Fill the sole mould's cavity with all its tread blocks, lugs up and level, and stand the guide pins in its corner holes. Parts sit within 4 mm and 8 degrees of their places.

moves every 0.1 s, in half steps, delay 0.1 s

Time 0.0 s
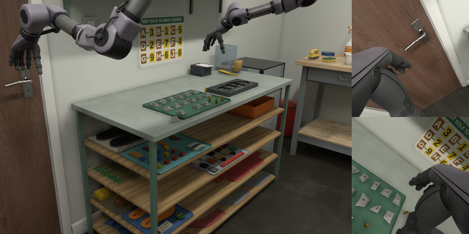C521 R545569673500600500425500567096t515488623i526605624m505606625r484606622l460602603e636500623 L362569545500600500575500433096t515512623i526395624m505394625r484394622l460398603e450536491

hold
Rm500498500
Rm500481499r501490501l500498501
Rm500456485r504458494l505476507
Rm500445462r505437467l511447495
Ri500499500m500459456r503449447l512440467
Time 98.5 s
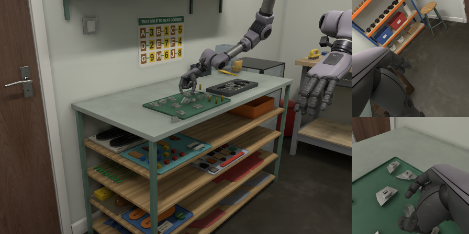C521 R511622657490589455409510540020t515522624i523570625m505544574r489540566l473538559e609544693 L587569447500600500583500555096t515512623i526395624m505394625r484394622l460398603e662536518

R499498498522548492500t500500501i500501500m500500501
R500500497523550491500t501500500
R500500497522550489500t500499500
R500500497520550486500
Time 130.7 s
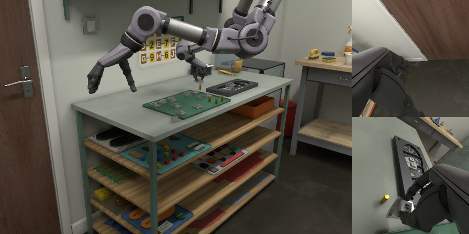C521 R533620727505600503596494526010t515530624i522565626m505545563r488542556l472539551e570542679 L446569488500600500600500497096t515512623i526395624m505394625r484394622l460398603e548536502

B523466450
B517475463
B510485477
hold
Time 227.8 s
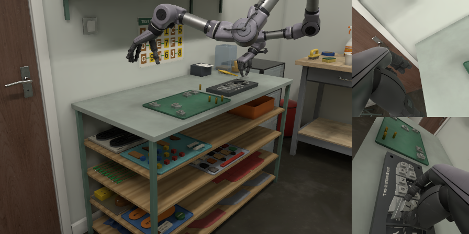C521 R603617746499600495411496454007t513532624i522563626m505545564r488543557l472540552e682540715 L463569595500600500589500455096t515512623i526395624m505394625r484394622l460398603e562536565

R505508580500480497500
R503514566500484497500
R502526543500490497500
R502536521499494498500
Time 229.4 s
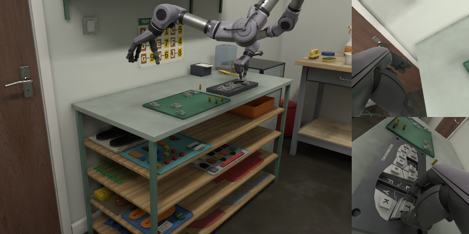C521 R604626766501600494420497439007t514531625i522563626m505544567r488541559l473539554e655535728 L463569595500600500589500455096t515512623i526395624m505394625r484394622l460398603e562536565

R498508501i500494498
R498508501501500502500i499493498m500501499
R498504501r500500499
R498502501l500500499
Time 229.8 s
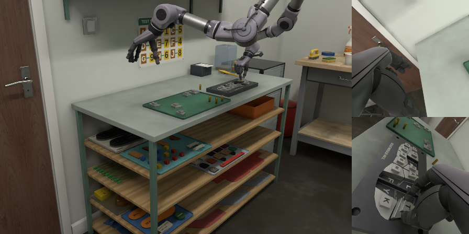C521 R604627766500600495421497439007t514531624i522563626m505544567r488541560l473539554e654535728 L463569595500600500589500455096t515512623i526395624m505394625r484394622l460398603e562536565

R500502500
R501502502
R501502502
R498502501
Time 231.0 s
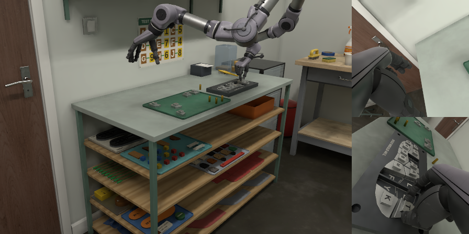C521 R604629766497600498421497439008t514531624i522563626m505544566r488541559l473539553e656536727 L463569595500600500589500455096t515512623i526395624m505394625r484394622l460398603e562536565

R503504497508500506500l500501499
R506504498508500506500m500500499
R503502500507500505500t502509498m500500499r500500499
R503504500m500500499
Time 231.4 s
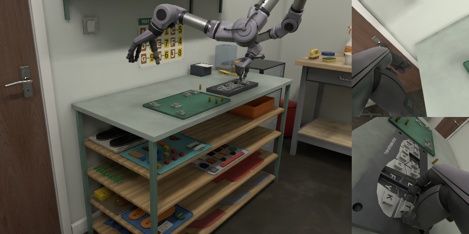C521 R605630766494600502421497439007t513531624i522563626m505544566r488542558l472540552e660537726 L463569595500600500589500455096t515512623i526395624m505394625r484394622l460398603e562536565

R501506502i499491498m500500499
Ri499490497m500500499
R500500506r500500499l500500499
Rm500500499
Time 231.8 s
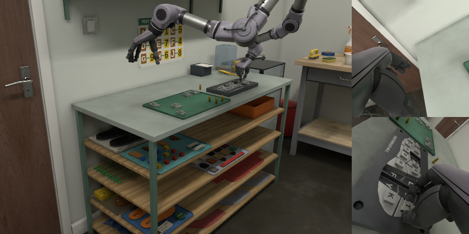C521 R605630766493600504421497439007t514532624i522564626m505545564r488542557l472540552e661537726 L463569595500600500589500455096t515512623i526395624m505394625r484394622l460398603e562536565

Rt501509498i499489497r500501499
Rl500501499
hold
R500500503t501506498i499491497
Rt500502499i500497499l500499500
Rt500499500i500501500l500499501
hold
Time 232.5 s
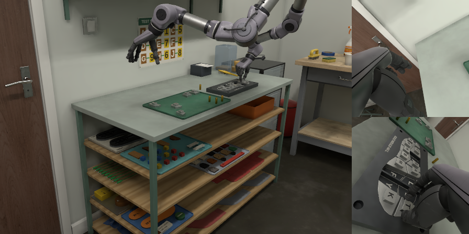C521 R605630766493600504421497439007t514533624i522565626m505544563r488543556l472540551e660537726 L463569595500600500589500455096t515512623i526395624m505394625r484394622l460398603e562536565

Rt500499500
Rt500498500i500501500
Rt500497500i500503500
Rt500496500i500504500
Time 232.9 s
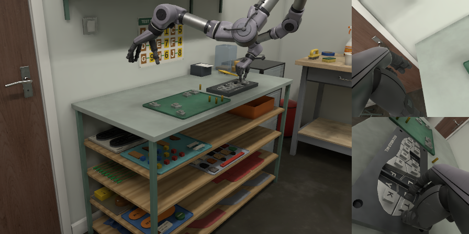C521 R605630767493600504421497439009t514531624i522567626m505544563r488543556l472540552e660537726 L463569595500600500589500455096t515512623i526395624m505394625r484394622l460398603e562536565

Ri500502500m500500501r500499501
Rt501497500i500499500m500499504r500498504l500499503
Ri500497499m500499507r500498506l500499504
R500498500l500499504
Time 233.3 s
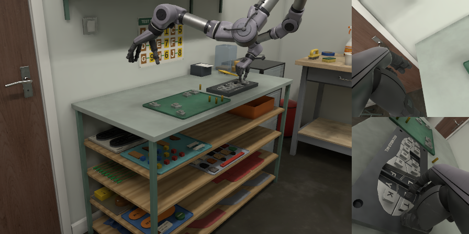C521 R605630767493600504421497439014t514527624i522569626m505544565r488542557l472539552e660537726 L463569595500600500589500455096t515512623i526395624m505394625r484394622l460398603e562536565

R500496500i500499500
R500488500r500500501l500499502
R500480500
R500474500m500500502r500499502l500500502
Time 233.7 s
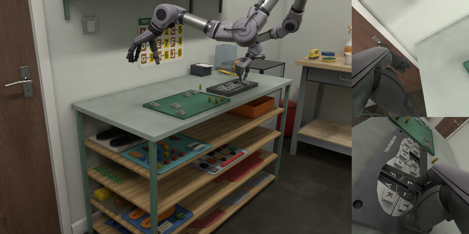C521 R605629767493600504421497439014t515526624i522567626m505543570r489541562l473538556e661537726 L463569595500600500589500455096t515512623i526395624m505394625r484394622l460398603e562536565

R500468500m500500503r500499503l500500502
R500464500
R500466500m500500502r500500502
R500480500l500500501
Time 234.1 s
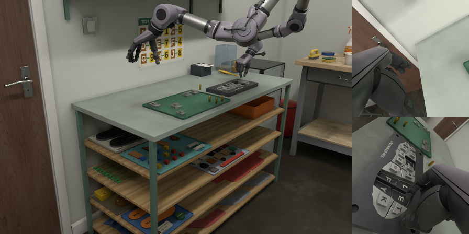C521 R605623767494600504421498439014t515526624i522567626m505543573r489540565l473538559e668537726 L463569595500600500589500455096t515512623i526395624m505394625r484394622l460398603e562536565

hold
hold
hold
B500501501
B501506508
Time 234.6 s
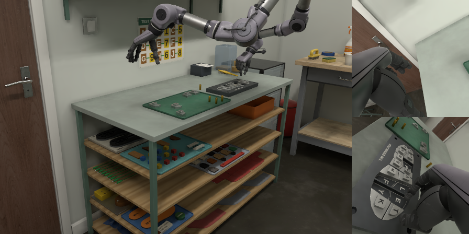C521 R605620767493600504421497439014t515526624i522567626m505543574r489540566l473538560e670536726 L463569595500600500589500455096t515512623i526395624m505394625r484394622l460398603e562536565

B502515521
B503526537
B504537550
R499500496 B504545562
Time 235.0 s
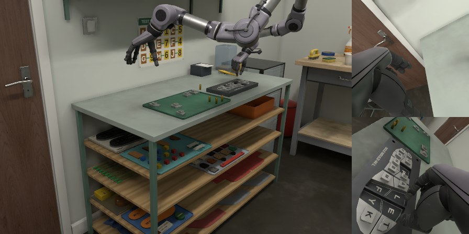C521 R594620760493600504424497435014t515526624i522567626m505543574r489540566l473538560e661536723 L462569581500600500592500460096t515512623i526395624m505394625r484394622l460398603e562536556

B504551570
B504554575
B504556577
B504555576
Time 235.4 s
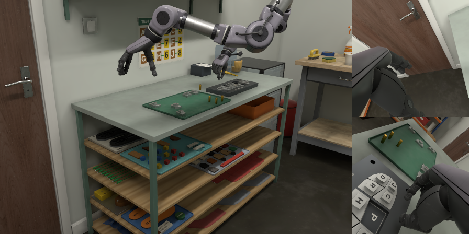C521 R559620731493600502438497422014t515526624i522567626m505543574r489540566l473538560e632536707 L464569530500600500598500478096t515512623i526395624m505394625r484394622l460398603e567536524

B503550569
B503544562
B503535549
B503525536
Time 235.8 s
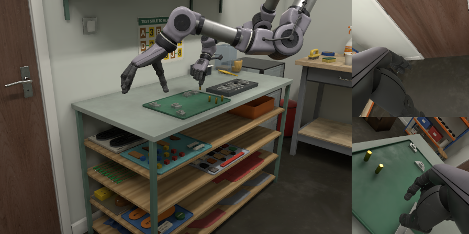C521 R529620692492600501455497411014t515526624i522567626m505543574r489540566l473538560e605536684 L476569476500600500600500498096t515512623i526395624m505394625r484394622l460398603e578536492

B502515521
hold
hold
hold
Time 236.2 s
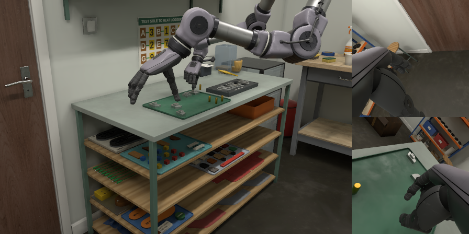C521 R520620678492600500462497408014t515526624i522567626m505543574r489540566l473538560e597536675 L483569458500600500600500506096t515512623i526395624m505394625r484394622l460398603e584536482

hold
hold
hold
R494500484500504500500t500501500i500497500
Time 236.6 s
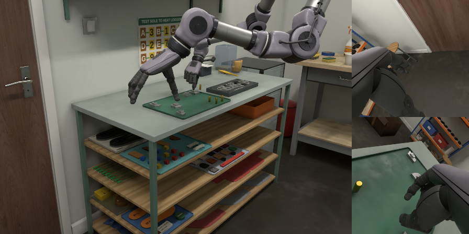C521 R521620679492600500461497408014t515526624i522567626m505543574r489540566l473538560e597536676 L483569459500600500600500505096t515512623i526395624m505394625r484394622l460398603e583536482

R489500465499510498500t501502500i500496499
R485500445499516498500t501507499i500492498m500500498r500500498l500500498
R481498432499522498500t500499500i500499500m500500501r500500501l500499500
R476500416497526497500t499500500m500500501r500500501l500500501
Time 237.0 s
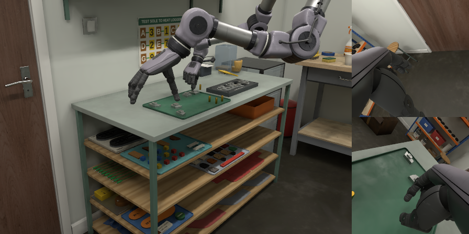C521 R519620673493600500456497410009t515529624i522563625m505543574r489540566l473538559e599538673 L483569459500600500600500505096t515512623i526395624m505394625r484394622l460398603e583536482

R474500407496528498500i500503501m500500501r500500501l500500501
R470500402497530500500
R471500401497530500500
R471500398496530498500
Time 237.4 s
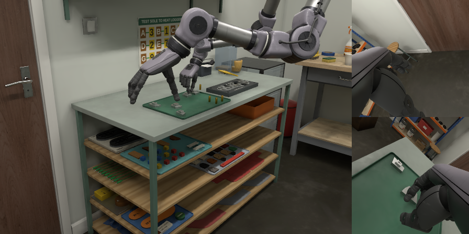C521 R513620654495600499439496421010t514528624i522564626m505543574r489540566l473538560e603545661 L483569459500600500600500505096t515512623i526395624m505394625r484394622l460398603e583536482

R471500401496530498500t501500500
R472500405496528498500
R473500413497526500500
R475502421497524500500
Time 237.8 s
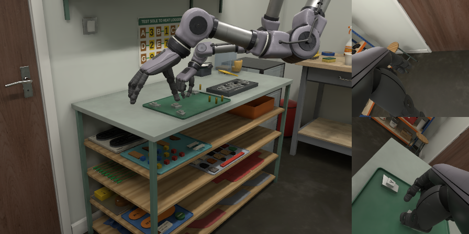C521 R508620634496600497423495436010t515529624i522564626m505543574r489540566l473538560e603550643 L483569459500600500600500505096t515512623i526395624m505394625r484394622l460398603e583536482

R480508430499522498500
R484516448500516500500
R490522461500512500500
R496526480
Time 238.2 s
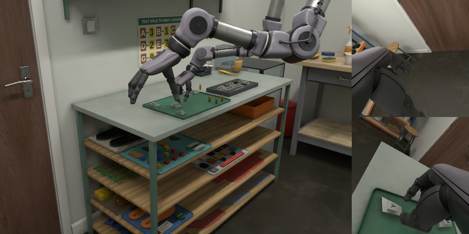C521 R503622619496600496414495448010t515528624i522564626m505543574r489540566l473538560e601551628 L483569459500600500600500505096t515512623i526395624m505394625r484394622l460398603e583536482

R498524494
R498516501
hold
hold
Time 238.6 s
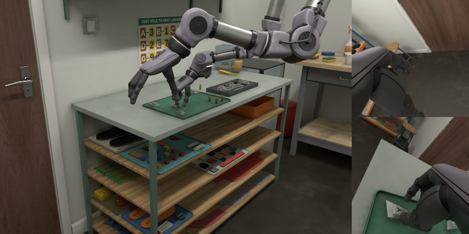C521 R502626617496600496413495451010t515528624i522564626m505543574r489540566l473538560e599551625 L483569459500600500600500505096t515512623i526395624m505394625r484394622l460398603e583536482

hold
hold
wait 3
R500512500498500501500
R502522499
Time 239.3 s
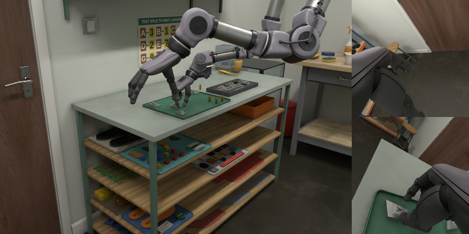C521 R502626617496600496413495451010t515528624i522564626m505543574r489540566l473538560e599551625 L483569459500600500600500505096t515512623i526395624m505394625r484394622l460398603e583536482

R502526499
R500522500
R498518501
R498516501
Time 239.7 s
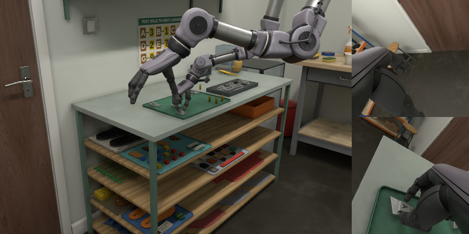C521 R503632617495600496413494451010t515528624i522564626m505543574r489540566l473538560e597550626 L483569459500600500600500505096t515512623i526395624m505394625r484394622l460398603e583536482

R500510500
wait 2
Rt500503500i500496500
Rt500504500i500494500
Rt500504500
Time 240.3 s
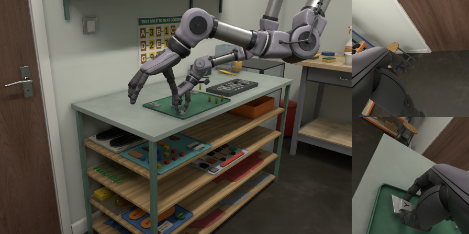C521 R502633617495600496413494451010t515529624i522563626m505543574r489540566l473538560e596550626 L483569459500600500600500505096t515512623i526395624m505394625r484394622l460398603e583536482

Rt500501500i500497499
Rt500504499i499494498m500500499r500500499l500500499
Rt500508497i499490496m500500497r500500497l500500497
hold
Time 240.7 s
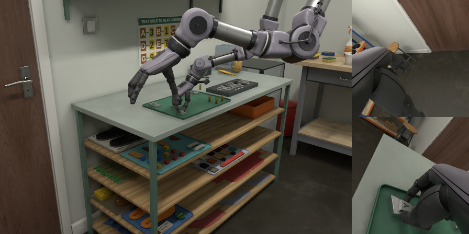C521 R502633617495600496413494451006t515531624i522560626m505543574r489540566l473538559e596550626 L483569459500600500600500505096t515512623i526395624m505394625r484394622l460398603e583536482

Rt501508498i499490497m500500497r500500497l500500497
R500498500m500500497r500500497l500500498
R500496500m500500497l500500498
R500494500t502509498m500500497r500500497l500500498
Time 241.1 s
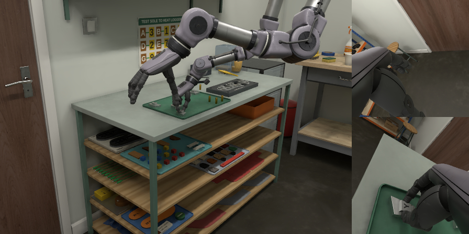C521 R502633617495600496413494451004t514532624i521559626m505543570r489540562l473538556e596550626 L483569459500600500600500505096t515512623i526395624m505394625r484394622l460398603e583536482

R500488500
R500476500m500500497r500501497l500501498
R500462500
R500450500m500500497r500501498l500501498
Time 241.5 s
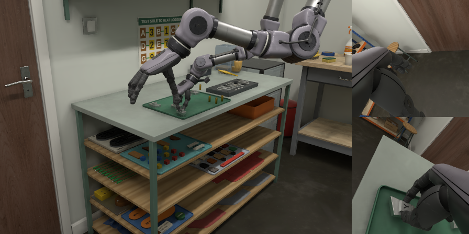C521 R503631617495600496413494451004t514532624i521559626m505544567r489540559l473538554e598551626 L483569459500600500600500505096t515512623i526395624m505394625r484394622l460398603e583536482

R500448500
R500458500t503509498m500501498r500501498l500501499
hold
R500494500
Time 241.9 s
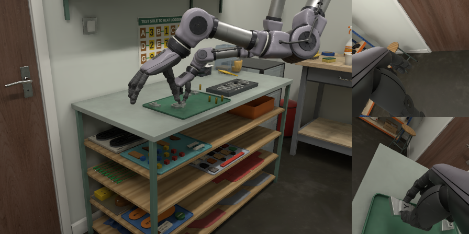C521 R503621617495600496413494451004t514532624i521559626m505544564r488542557l473539552e601551625 L483569459500600500600500505096t515512623i526395624m505394625r484394622l460398603e583536482

hold
R500500500
R506500508500506500500
R518498524500516500500
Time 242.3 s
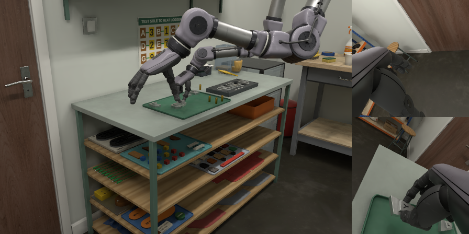C521 R503620617495600496413494451005t515532624i521559626m505545563r488542556l472539552e602551625 L483569459500600500600500505096t515512623i526395624m505394625r484394622l460398603e583536482

R533498542500528500500
R545496559498540501500
R554496570500548503500
R562496579500554503500
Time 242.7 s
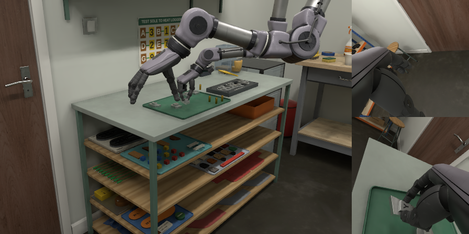C521 R509620625495600496406494468005t515532624i521559626m505545563r488542556l472539552e611552628 L483569459500600500600500505096t515512623i526395624m505394625r484394622l460398603e583536482

R567496585500558503500
R569494588501560502500
R567494585501558502500
R568496586501560502500
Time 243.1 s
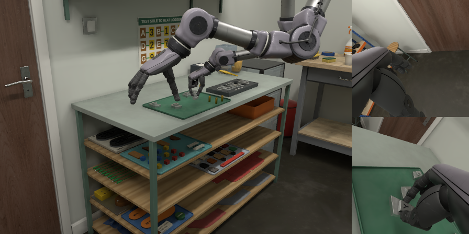C521 R522618642492600498401492506005t515532624i521559626m505545563r488542556l472539552e627550633 L483569459500600500600500505096t515512623i526395624m505394625r484394622l460398603e583536482

R567498588501560502500
R567498588503560503500
R567498588503560503500
R569498588501560502500
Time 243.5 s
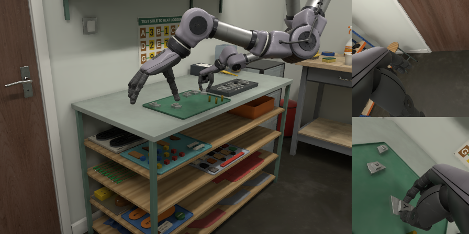C521 R536618660491600502412491547005t515532624i521559626m505545563r488542556l472539552e639547640 L483569459500600500600500505096t515512623i526395624m505394625r484394622l460398603e583536482

R567498588503560500500
R567498588503560500500
R568500589503562500500
R568500589503562500500
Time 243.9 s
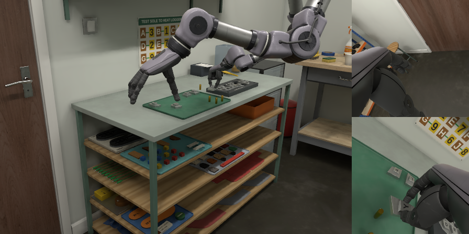C521 R549617677491599506439490578005t515532624i521559626m505545563r488542556l472539552e645543649 L483569459500600500600500505096t515512623i526395624m505394625r484394622l460398603e583536482

R566500591504562499500
R568500589504560499500
R568502589504562499500
R569502591504562499500
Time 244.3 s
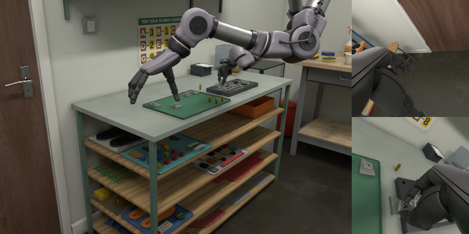C521 R563617695494599511477488597005t515532624i521559626m505545563r488542556l472539552e646539658 L483569459500600500600500505096t515512623i526395624m505394625r484394622l460398603e583536482

R565500589503560497500
R568500589503562497500
R568500589502562499500
R568500589502560499500
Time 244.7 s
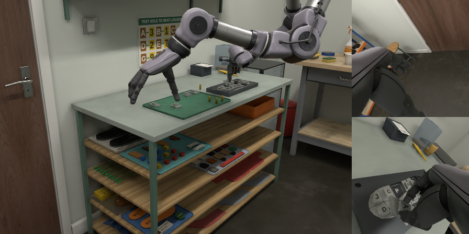C521 R577617714499599514519487597005t515532624i521559626m505545563r488542556l472539552e644535669 L483569459500600500600500505096t515512623i526395624m505394625r484394622l460398603e583536482

R568498589503560497500
R568498589502560496500
R564500588502560496500
R560500583502556496500
